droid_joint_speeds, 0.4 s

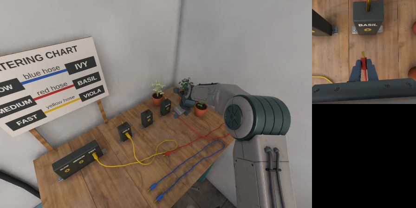R joints -43 47 10 79 9 39 -48, 464 530 930, 0 34 -94, 100 -1 0, 13. Torso joints 532. Base. Head 46 43. Camera -19 209 1549, 51 52 -68, 72 -70 0

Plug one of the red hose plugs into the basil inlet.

[-0.14, 0.19, -0.09, -0.35, -0.04, 0.12, 0.22, 1.00, 0.000, 0.000, 0.000, 0.000, 0.00, 0.00]
